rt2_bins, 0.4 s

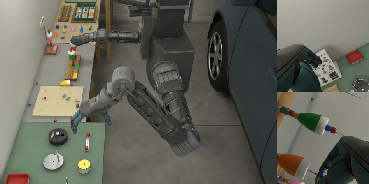R 477 -643 177, 59 -76 -28, 79 61 0, 1, tips 16 35 125, 16 58 126, 7 44 65, -10 42 58. L 382 529 552, 0 0 -100, -100 0 0, 96, tips 15 12 123, 21 -106 124, 4 -106 125, -13 -107 122. Base. Camera 375 1339 1389, -14 -75 -65, -99 15 4

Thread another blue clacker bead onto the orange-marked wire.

0 128 128 115 128 128 128 255 128 128 128 128 128 128 128 128 128 128 128 128 128 128 128 128 128 128 0 128 128 128 128 128 128 128 128 128 128 128 128 128 128 128
